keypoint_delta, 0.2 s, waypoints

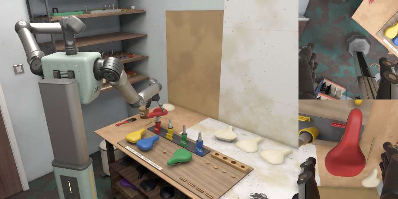R 8 841 1940, 4 99 14, -82 -4 57, 126, tips 0 -78 144, 23 76 145, 0 76 146, -23 76 146. L -595 457 1912, 0 100 0, 96 0 -29, 126, tips 0 76 145, 23 -74 147, 0 -74 147, -23 -74 147. Base. Camera 1059, -2 36 93, 100 5 0

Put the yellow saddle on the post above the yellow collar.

R465499477477499461536500524t500500501i500499500m500500500r500500500 L501500500500500500500500500 B500500500
